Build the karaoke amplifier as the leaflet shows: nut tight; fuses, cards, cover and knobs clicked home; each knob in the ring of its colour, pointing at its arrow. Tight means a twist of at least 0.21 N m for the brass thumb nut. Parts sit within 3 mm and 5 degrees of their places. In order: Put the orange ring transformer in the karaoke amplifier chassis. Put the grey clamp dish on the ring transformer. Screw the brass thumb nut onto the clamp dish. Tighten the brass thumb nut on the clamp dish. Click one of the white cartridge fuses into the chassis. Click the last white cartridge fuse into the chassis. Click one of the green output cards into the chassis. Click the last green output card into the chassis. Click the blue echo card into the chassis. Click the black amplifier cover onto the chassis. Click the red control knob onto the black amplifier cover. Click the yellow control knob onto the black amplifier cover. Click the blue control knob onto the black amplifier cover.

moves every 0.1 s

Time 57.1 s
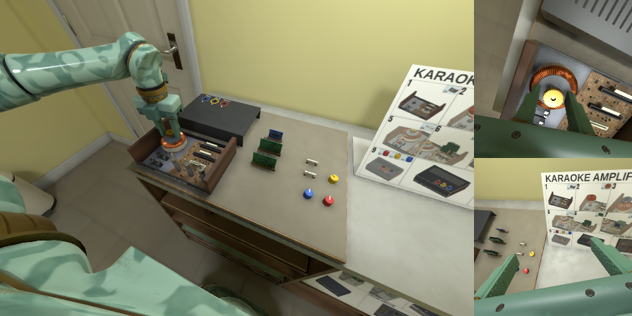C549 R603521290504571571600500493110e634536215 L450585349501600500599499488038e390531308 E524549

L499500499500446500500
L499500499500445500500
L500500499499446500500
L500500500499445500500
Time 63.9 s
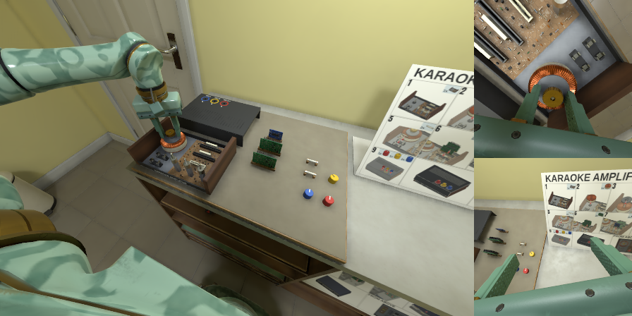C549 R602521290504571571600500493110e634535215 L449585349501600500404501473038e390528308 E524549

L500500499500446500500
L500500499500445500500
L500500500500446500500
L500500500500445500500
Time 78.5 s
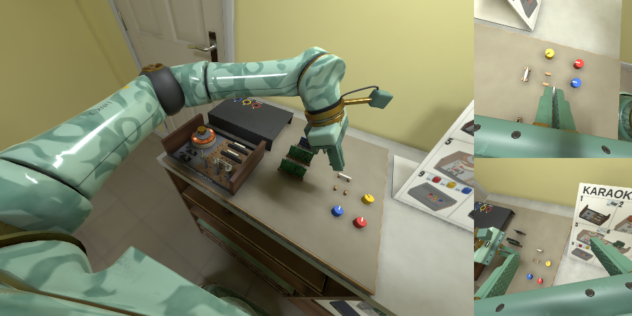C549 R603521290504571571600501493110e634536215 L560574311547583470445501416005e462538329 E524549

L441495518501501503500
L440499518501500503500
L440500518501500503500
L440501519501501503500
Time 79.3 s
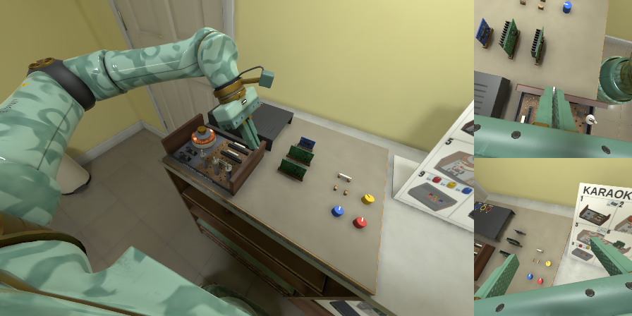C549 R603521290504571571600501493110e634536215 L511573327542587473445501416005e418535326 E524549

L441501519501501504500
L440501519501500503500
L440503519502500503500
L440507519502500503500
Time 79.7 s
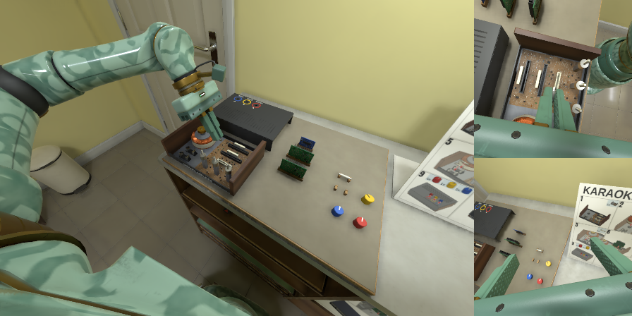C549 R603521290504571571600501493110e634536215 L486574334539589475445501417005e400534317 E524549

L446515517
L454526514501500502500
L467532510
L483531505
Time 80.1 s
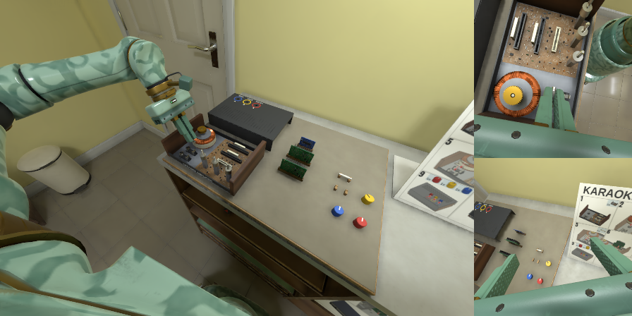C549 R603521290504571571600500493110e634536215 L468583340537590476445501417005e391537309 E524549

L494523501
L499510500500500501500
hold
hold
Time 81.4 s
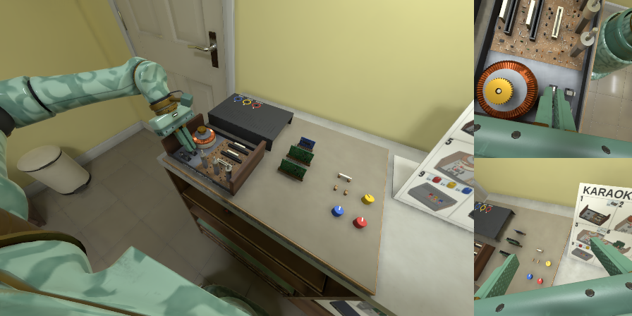C549 R603521290504571571600500493110e634536215 L466591340536590477445501417005e390539308 E524549

L501501499494500491500
L500501499493500490500
L500501499494500492500
L500503500497500495500
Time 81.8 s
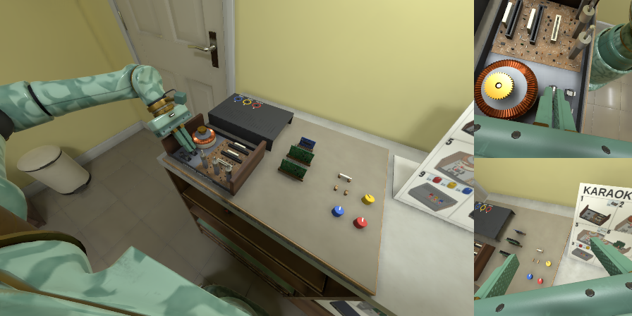C549 R603521290504571571600500493110e634536215 L466592340547583469445500417005e389540307 E524549

L500504500
L500506499
L501508499
L501510499
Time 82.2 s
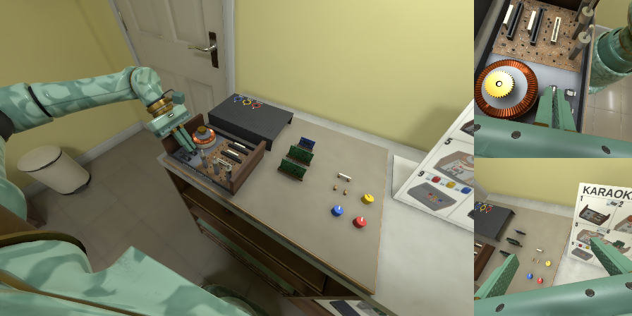C549 R603521290504571571600500493110e634536216 L466592341549581469445501417005e389541307 E524549

L501512499
L501514499
L500516499
L500517499
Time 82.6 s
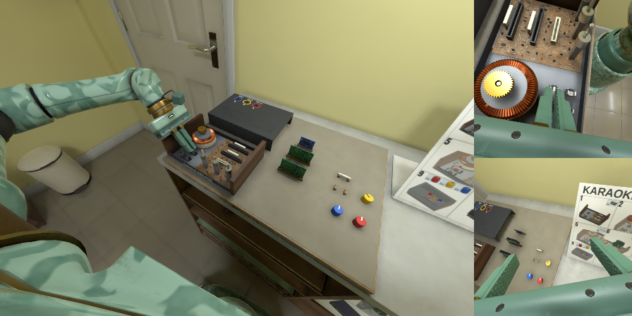C549 R603521290504571571600500493110e634536216 L466592341550581468445502417005e389541307 E524549

R500500502 L500501501500500500500
L500501500500500502500
hold
hold
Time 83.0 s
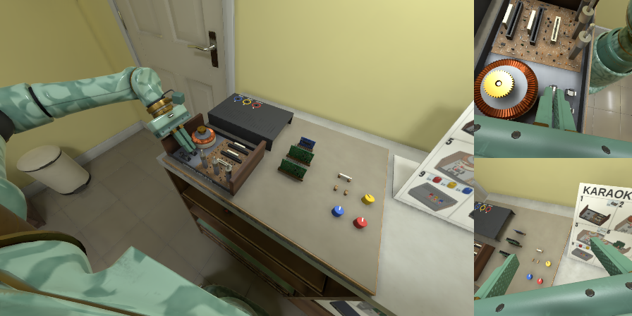C549 R603521290504571571600500493110e634536215 L466592340549581468445500417005e389541306 E524549

hold
hold
L501500499501500501500
L501499499
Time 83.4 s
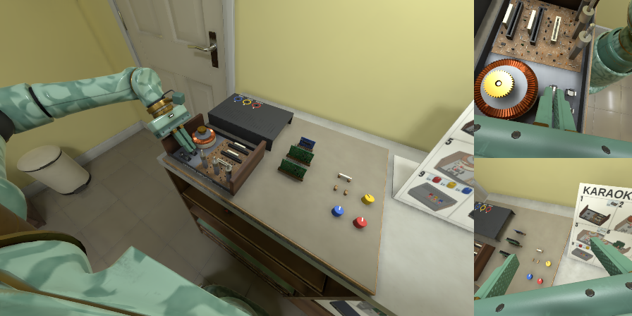C549 R603521290504571571600500493110e634536215 L466592340549581469445501417005e389541307 E524549

L501498499
R500500499
hold
hold
hold
L500499499
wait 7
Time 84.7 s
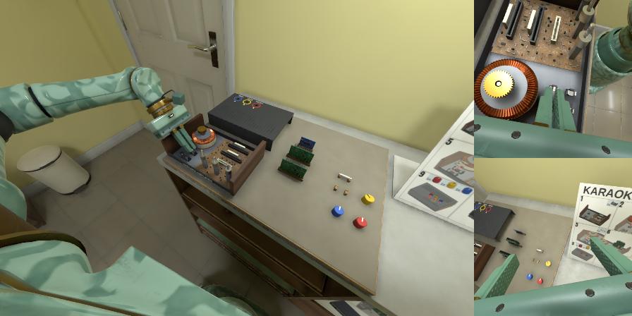C549 R602521290504571571600500493110e634536215 L466592340549582469445501417005e389541306 E524549

L500499499500500500510
L500499499500500500509
hold
hold
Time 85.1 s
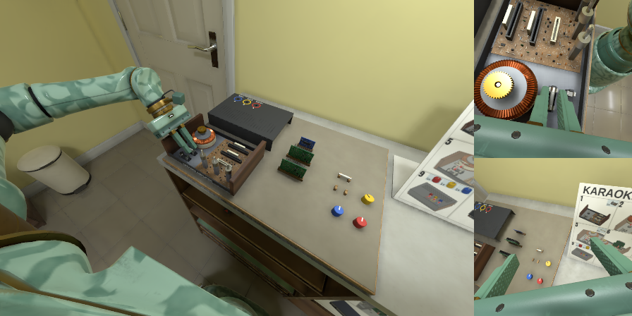C549 R602521290504571571600500493110e634536215 L466592340549581469445501417014e388541307 E524549

L499497500
L500486500
L504473499
L517465497
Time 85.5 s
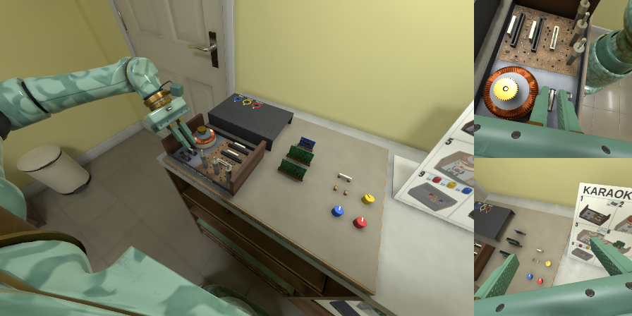C549 R602521290504571571600500493110e634536215 L467585340549582469445501417014e389539306 E524549

L532465494500500501500
L546473492
L554483491
L558491490
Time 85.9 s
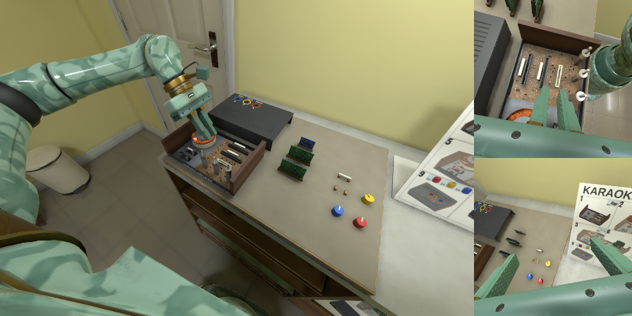C549 R602521290504571571600500493110e634536215 L487575337548582469445500417014e398538315 E524549

L560495489e540499526
L560497489
L560498489
L559498489
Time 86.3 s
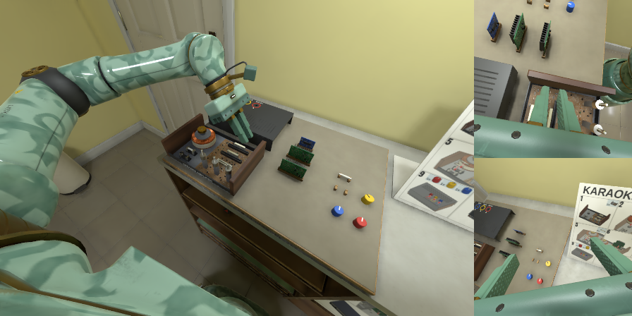C549 R602521290505571571600500493110e634536215 L509574333547582468445500417014e416538325 E524549

L560498490
L560498490
L560498489
L560497490
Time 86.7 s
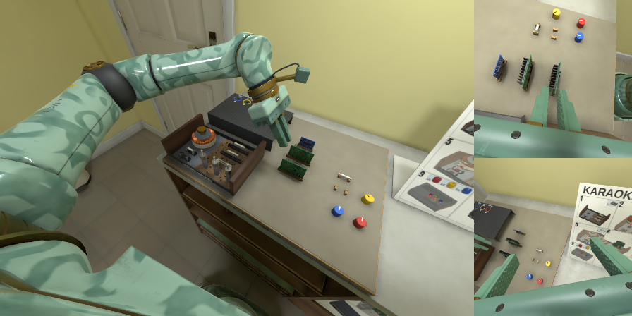C549 R602521290505571571600500493110e634536215 L537573328547582468444500417014e438538331 E524549

L560498490
L559500490
L559504489
L556512490
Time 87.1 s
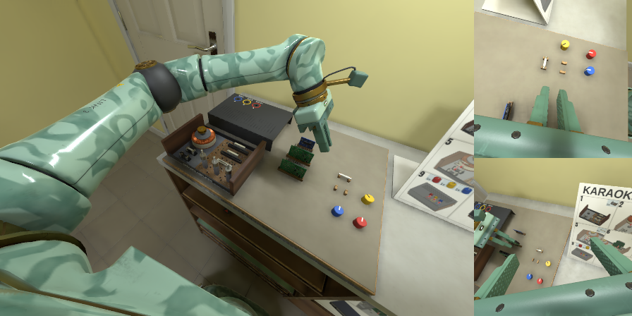C549 R602521290505571571600500493110e634536215 L562573323547582468444499417014e462537329 E524549

L548521490
L533528492
L519528495
L507518498
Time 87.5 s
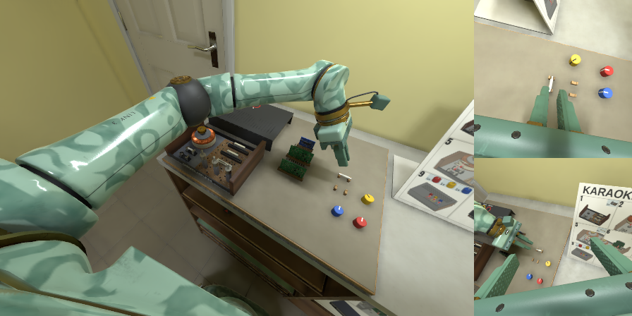C549 R602521290504571571600500493110e633536215 L575584320548582468445500417014e477542324 E524549

L502506500
hold
hold
L503507498501500500510
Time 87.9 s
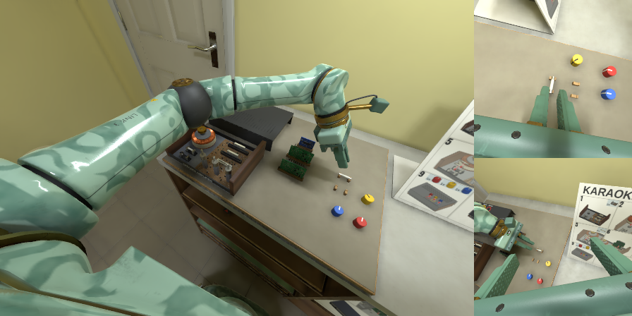C549 R602521290504571571600500493110e634536215 L575585320548582468445500417014e478543324 E524549

L507514495
L510519493500500500500
L511518493
L509516494
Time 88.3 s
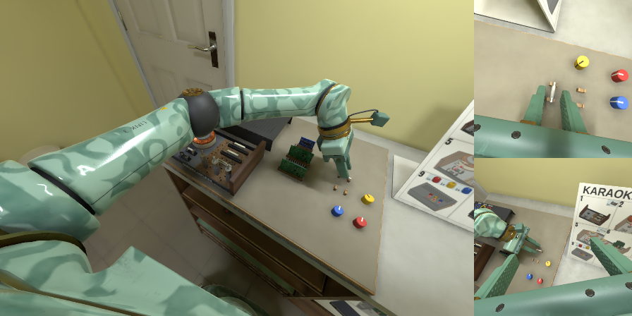C549 R602521290504571571600500493110e634536215 L579592318548582468445500417024e481547322 E524549

L507512494
hold
L501502498
hold
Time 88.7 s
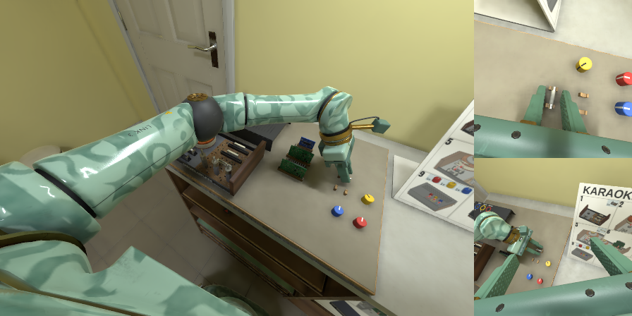C549 R602521290504571571600500493110e634536215 L581595317548582469445500417024e483548320 E524549

hold
L500499500500500499476
hold
hold
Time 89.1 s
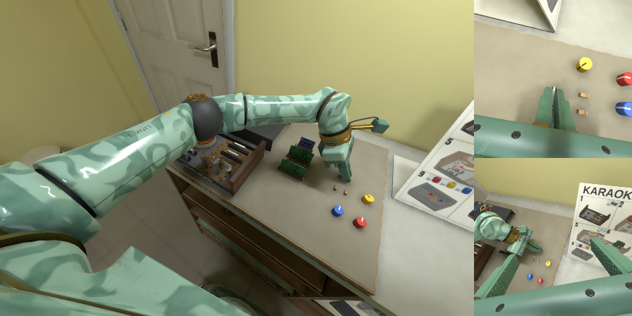C549 R602521290504571571600500493110e634536215 L581595317549581468445501417005e483549321 E524549

hold
L499497499
L499489500
L499479500
L496466500
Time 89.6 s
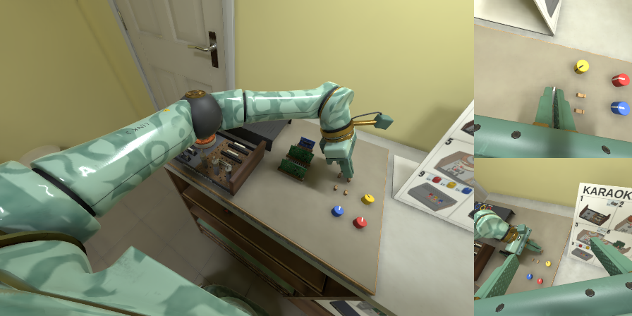C549 R602521290504571571600500493110e634536215 L581591317549581469445501417005e483546321 E524549

L490457501500500501500
L475455504
L461461506501500502500
L449475508501501502500
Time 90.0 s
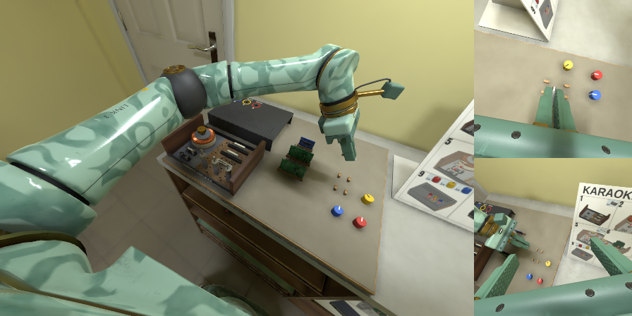C549 R603521290504571571600501493110e633536215 L571574319548582470445501416005e474536326 E524549

L442487508501501502500
L439496509500500503500
L439499509501500503500
L438501509501501503500
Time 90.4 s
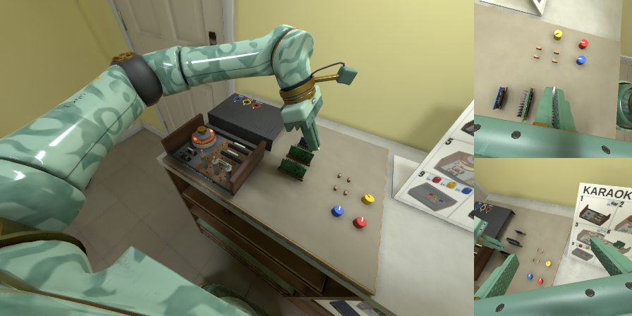C549 R603521290504571571600501493110e634536215 L547570322546584471445501416005e451534331 E524549

L438501509501501503500
L438501509
L439500509501500503500
L438501509501500503500
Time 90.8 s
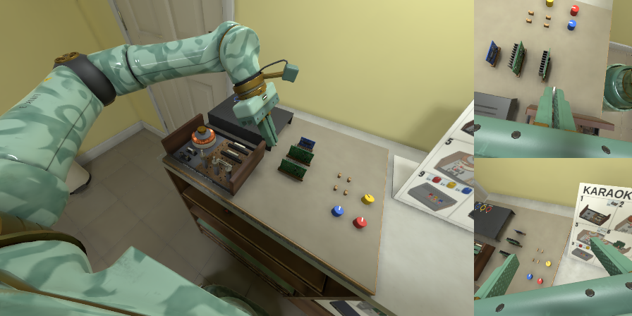C549 R603521290504571571600501493110e634536215 L525570326544586472445501416005e427534329 E524549

L438501509501501503500
L437501509501501503500
L437501509501500503500
L438501509501500503500
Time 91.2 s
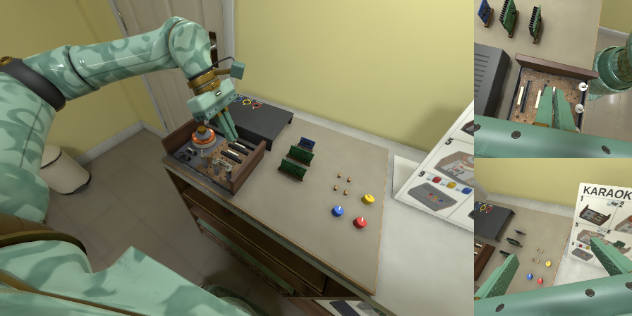C549 R603521290504571571600501493110e634536215 L496570330541588475445501416005e406533321 E524549

L438503509501501503500
L440508509501501503500
L442516509501500503500
L452527507501500503500
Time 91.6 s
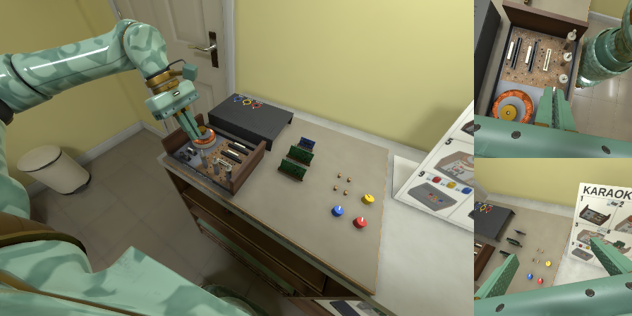C549 R603521290504571571600501493110e634536215 L475573333538589476445501417005e390534309 E524549

L465536505
L481536502
L492529501
L497517500
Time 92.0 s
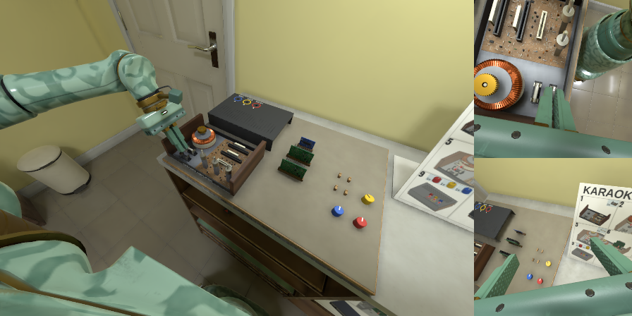C549 R603521290504571571600500493110e634536215 L462586335536590476444500417005e386537303 E524549

hold
hold
hold
L501500499
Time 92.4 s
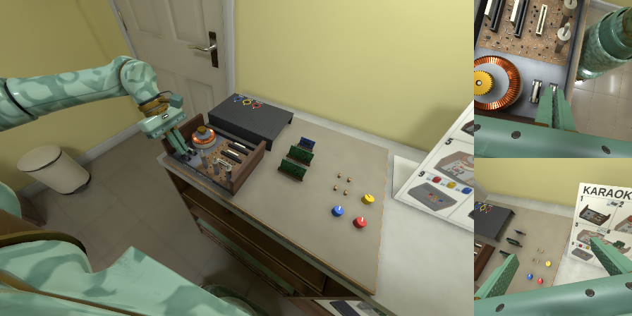C549 R603521290504571571600500493110e634536215 L462589335536590477445500417005e385538303 E524549

L501503499
L500505498
L500505499
L500504499
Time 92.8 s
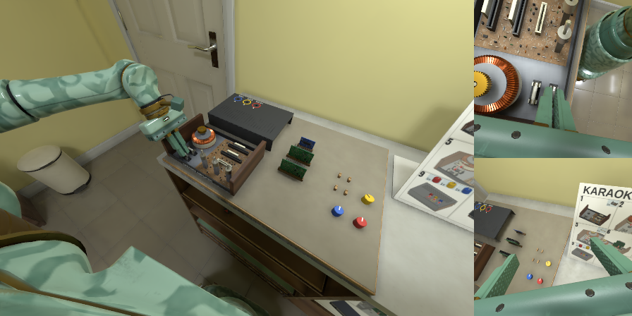C549 R602521290504571571600500493110e634536215 L462591335536590477445500417005e385538303 E524549

L502502498
L502501498499500499500
L501501499497500495500
L500501499494500491500
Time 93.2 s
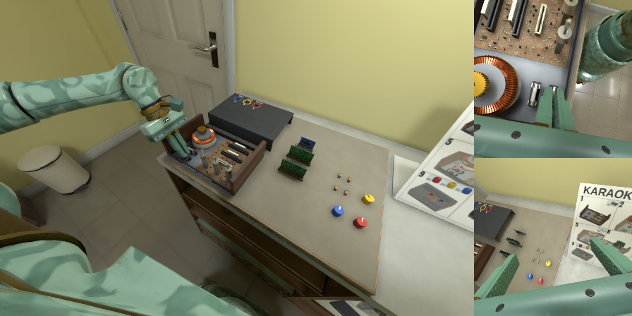C549 R603521290504571571600500493110e634536215 L463592334540588474445500417005e385538303 E524549

L500501499493500490500
L500502500495500492500
L500503500498500496500
L500504499
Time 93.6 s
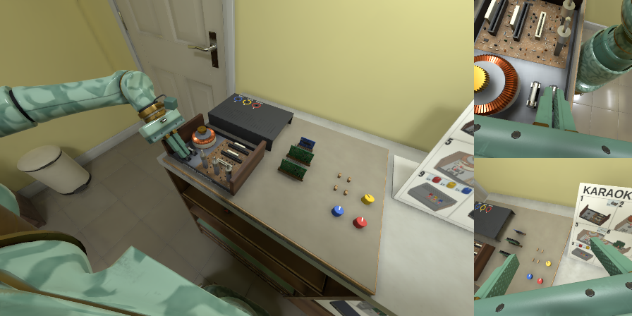C549 R603521290504571571600500493110e634536215 L463592335548582469444501417005e384539302 E524549

L500505499
L500507499
L501509499
L501511499
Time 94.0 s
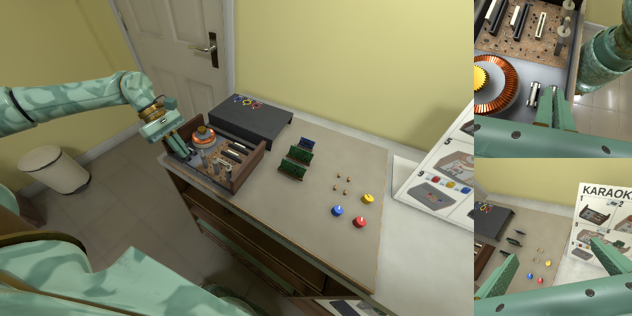C549 R603521290504571571600500493110e634536216 L462592335549582469445501417005e384540302 E524549

L501513499
L500515499
L500501501500500500500
L500501500500500501500
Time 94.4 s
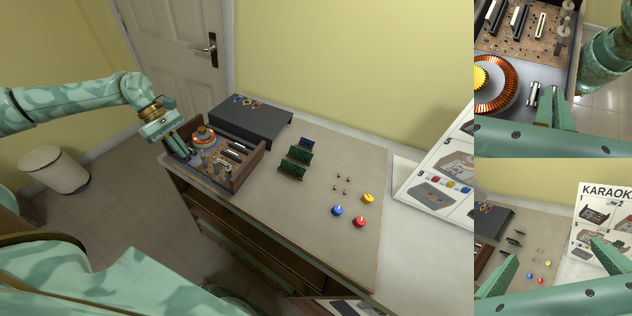C549 R603521290504571571600501493110e634536215 L462592335549581468445501417005e384540302 E524549

hold
hold
hold
hold
L501499500500500501500
